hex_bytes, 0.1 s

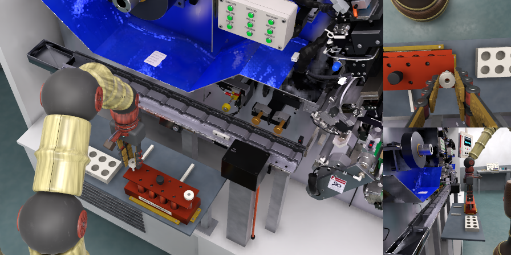R -206 1293 925, -1 100 -1, -86 0 51, 27. Base. Camera 1428, -2 78 63, 100 2 0

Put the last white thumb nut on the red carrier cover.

80F80081F800800800FFF800800800
